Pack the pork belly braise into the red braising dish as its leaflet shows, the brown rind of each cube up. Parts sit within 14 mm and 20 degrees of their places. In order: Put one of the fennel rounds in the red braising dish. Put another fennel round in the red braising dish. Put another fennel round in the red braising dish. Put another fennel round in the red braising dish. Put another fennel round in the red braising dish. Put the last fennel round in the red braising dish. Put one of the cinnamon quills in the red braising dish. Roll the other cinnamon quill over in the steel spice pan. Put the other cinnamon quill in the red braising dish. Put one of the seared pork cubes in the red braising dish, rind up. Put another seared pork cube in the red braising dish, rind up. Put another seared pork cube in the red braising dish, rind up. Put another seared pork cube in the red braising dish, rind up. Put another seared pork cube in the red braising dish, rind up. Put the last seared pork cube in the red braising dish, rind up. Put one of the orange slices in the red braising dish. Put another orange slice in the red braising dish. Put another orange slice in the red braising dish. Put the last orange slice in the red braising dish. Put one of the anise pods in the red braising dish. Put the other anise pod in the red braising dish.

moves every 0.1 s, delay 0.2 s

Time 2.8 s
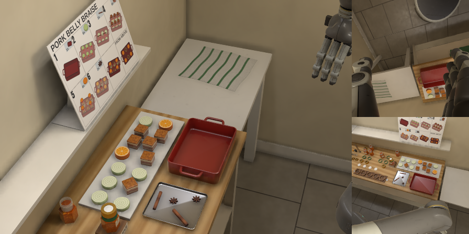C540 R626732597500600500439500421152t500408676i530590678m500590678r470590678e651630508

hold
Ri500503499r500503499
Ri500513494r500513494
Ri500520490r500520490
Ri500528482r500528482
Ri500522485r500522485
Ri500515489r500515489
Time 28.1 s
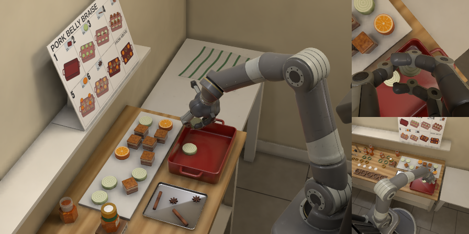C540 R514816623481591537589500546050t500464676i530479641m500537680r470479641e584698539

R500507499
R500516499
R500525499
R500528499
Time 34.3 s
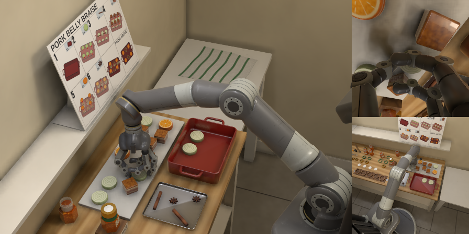C540 R458831572504598482600496500054t500463676i530479641m500541679r470479641e541730548

Rt500505500m500493500
Rt500502499
Rt500499498m500493499
Rt500496497
Rt500495497
Rt500494498
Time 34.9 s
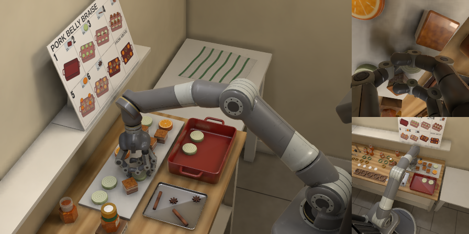C540 R458831572504598482600496500049t500466676i530479641m500538680r470479641e541730548

R500499500t500496500
R501492499t500500502m500496500
R503482499t500503503m500496500e507492500
R509469497t500504503m500496500
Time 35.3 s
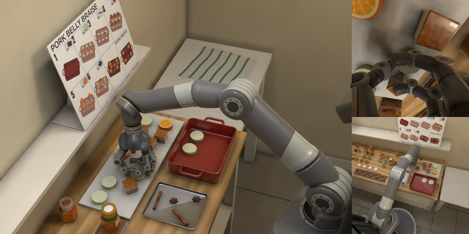C540 R458831572504598482600496500051t500459674i530479641m500534680r470479641e541730548

R516461497500497500500t500504503m500495499
R529463501500489501500t500507502
R542473509500482501500t500510500
R550485517499477500500t500512497m500495499
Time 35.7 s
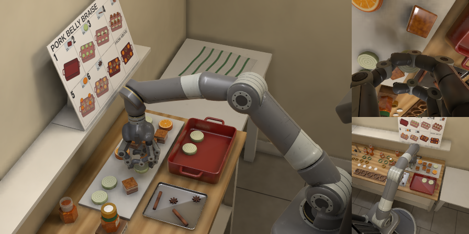C540 R464818570504598483600497504049t500460678i530479641m500533680r470479641e547723546

R551495521499474500500t500507497
R549500521499472500500
R548500521500472500500e527487505
R547500520500473500500e526488504
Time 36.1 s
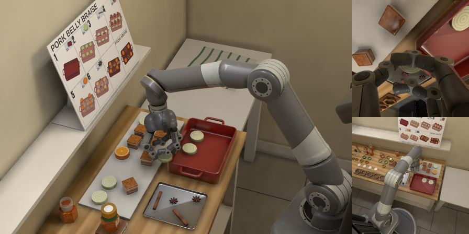C540 R485812578508599485592498539048t500465677i530479641m500536680r470479641e561712546

R547500520499473500500e524488501
R548500520499473500500e524488499
R549501521500474500500e525488498
R549504521500476499500
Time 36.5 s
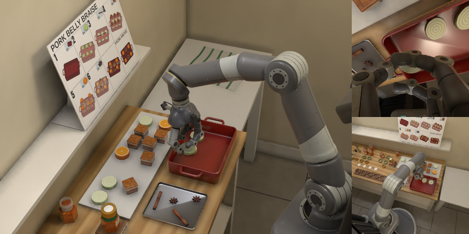C540 R506812587513599489568500573048t500464677i530479641m500536680r470479641e573705547

R545507518499479499500
R535509514499485500500
R525508509500491500500
R512504504
